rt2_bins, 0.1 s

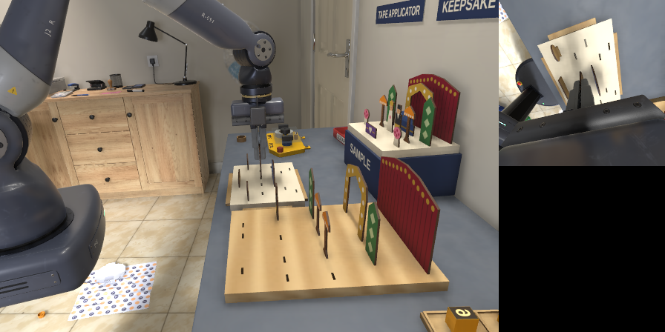R 526 89 77, 0 -1 -100, 96 -29 0, 2. Base. Camera 312 -594 336, 25 89 -37, 95 -29 -7

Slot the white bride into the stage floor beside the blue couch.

0 128 128 127 128 128 128 255 128 128 128
